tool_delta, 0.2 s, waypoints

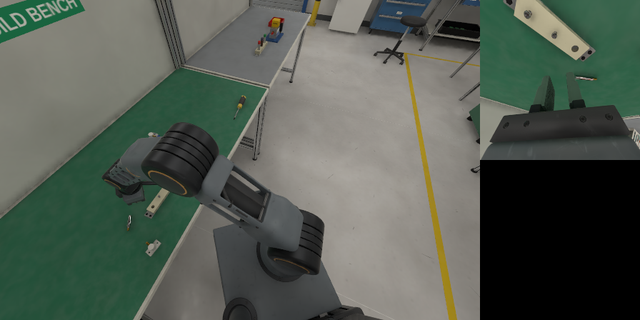R -383 641 280, -20 98 7, 37 15 -92, 24. Base. Camera 737, 0 82 57, 100 0 0

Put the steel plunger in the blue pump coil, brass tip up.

R479522513494502456500 B500500500
